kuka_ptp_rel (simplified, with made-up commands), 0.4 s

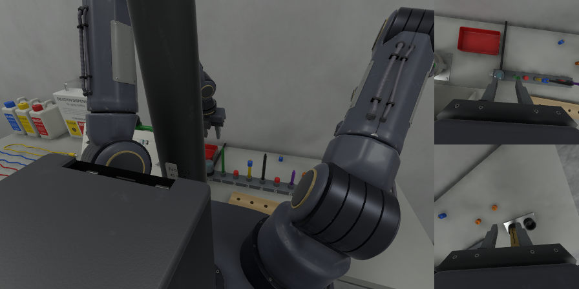R joints 5 48 -16 75 -10 53 18, 558 -347 150, 0 0 -100, -47 -88 0, 39. L joints -27 28 -16 117 -43 25 50, 466 141 222, 35 1 -94, 3 -100 0, 39. Torso joints 568. Base. Camera -207 -102 613, 81 27 -52, 30 -95 -3

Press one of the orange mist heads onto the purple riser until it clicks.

R: PTP_REL {A1 0.44, A2 11.76, A3 0.78, A4 -8.68, A5 0.92, A6 -2.50, A7 2.39}
L: PTP_REL {A1 18.96, A2 -7.61, A3 6.28, A4 -4.40, A5 12.46, A6 10.51, A7 -27.30}
